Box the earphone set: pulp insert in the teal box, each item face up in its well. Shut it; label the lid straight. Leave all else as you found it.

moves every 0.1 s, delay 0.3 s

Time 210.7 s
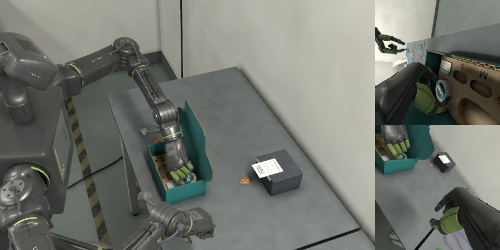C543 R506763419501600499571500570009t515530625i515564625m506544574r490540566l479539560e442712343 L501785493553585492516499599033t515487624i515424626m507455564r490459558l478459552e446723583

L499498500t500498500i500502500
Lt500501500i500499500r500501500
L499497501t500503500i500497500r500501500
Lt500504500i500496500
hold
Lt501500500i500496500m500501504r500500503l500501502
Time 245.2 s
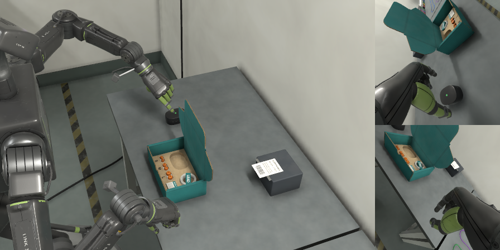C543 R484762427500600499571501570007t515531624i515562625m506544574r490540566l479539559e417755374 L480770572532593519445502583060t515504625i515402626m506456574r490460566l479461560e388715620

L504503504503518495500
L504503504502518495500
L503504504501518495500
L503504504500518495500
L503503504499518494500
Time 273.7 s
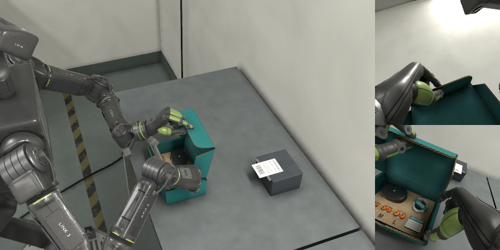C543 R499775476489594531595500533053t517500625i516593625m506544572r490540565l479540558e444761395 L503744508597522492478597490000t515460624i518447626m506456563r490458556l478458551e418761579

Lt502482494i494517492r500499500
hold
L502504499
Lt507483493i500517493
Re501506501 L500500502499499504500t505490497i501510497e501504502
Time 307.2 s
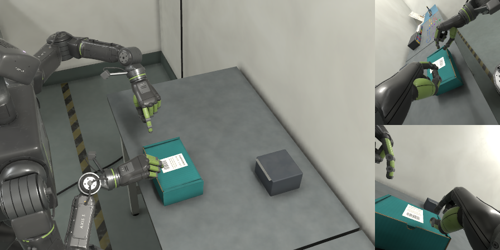C543 R478768485568564536564424513006t515532624i516561625m507544575r490540566l478539560e418792397 L465760538506599491451511587000t533422594i529390621m505460564r490463559l478463554e386725597

L500499499
hold
R501500499
R501500499
hold
hold
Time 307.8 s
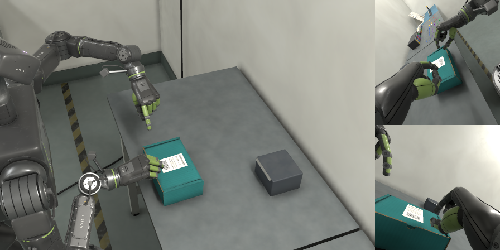C543 R479768485568564536564424513006t515532624i516561625m507544575r490540566l478539560e418792397 L464760539506599491451511587000t533422594i529390621m505460564r490463559l478463554e386724597

R507488494t500488500i500513500e512497499
R516478488t500487500
R526480479i499510500
R534485472
R537487468e525480466
R538489467e523476463
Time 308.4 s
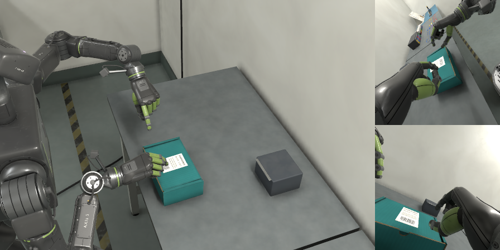C543 R482764483568564536564424513019t515523624i516571625m507544575r490540566l478539560e423791397 L464760539506599491451511587000t533422594i529390621m505460564r490463559l478463554e386724597

R537491468e518476465
R533491471
R522492479
R512495488
R505498495
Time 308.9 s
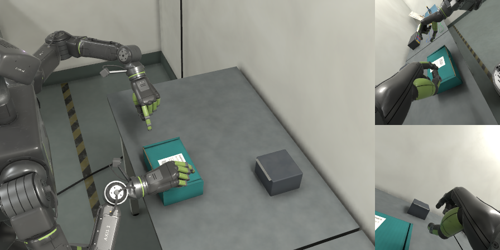C543 R503757467568564536564425513025t515519624i515574625m507544575r490540566l478539560e435780380 L465760539506599491451511587000t533422594i529390621m505460564r490463559l478463554e386724597

R501499498
hold
hold
hold
hold
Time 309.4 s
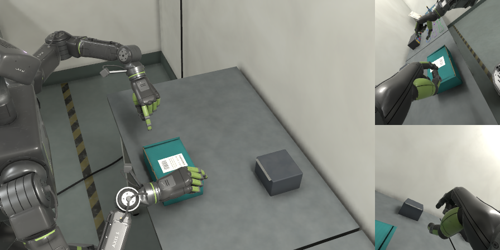C543 R510755461568564536564424513025t515519624i515574625m507544575r490540566l478539560e438775374 L465760539506599491451511587000t533422594i529390621m505460564r490463559l478463554e386724597

R498500500
hold
hold
hold
hold
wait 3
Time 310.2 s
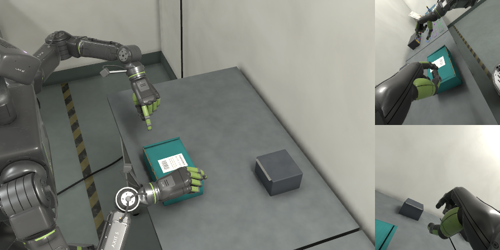C543 R509756461568564536564424513025t515519624i515574625m507544575r490540566l478539560e437775374 L465760539506599491451511587000t533422594i529390621m505460564r490463559l478463554e386724597

hold
hold
hold
hold
hold
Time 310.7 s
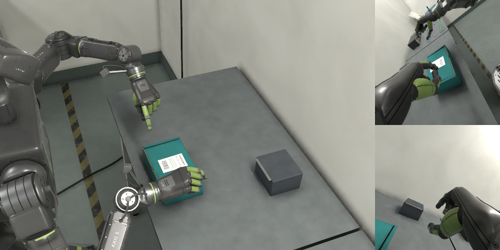C543 R509756461568564536564424513025t515519624i515574625m507544575r490540566l478539560e438775374 L465760539506599491451511587000t533422594i529390621m505460564r490463559l478463554e386724597

done
